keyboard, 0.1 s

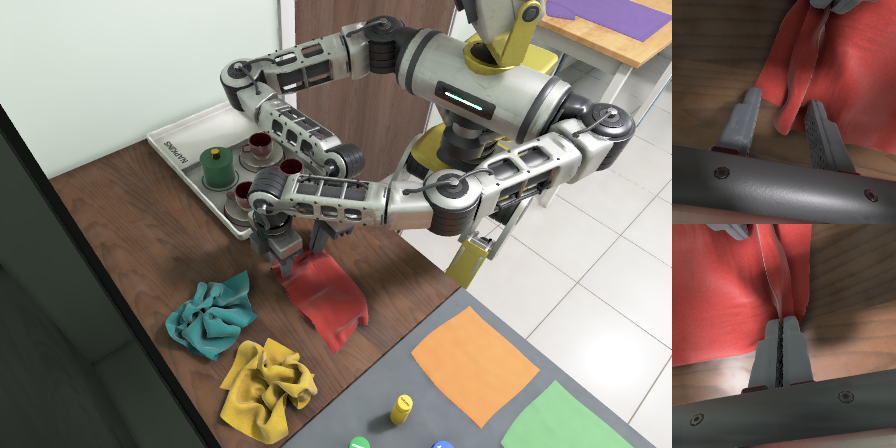R -3 734 562, -21 96 -16, -62 0 78, 2. L -76 736 517, 3 100 2, 62 0 -78, 39. Base. Camera 750, 4 76 65, 100 -5 0

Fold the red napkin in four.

L> f1 k1 x1
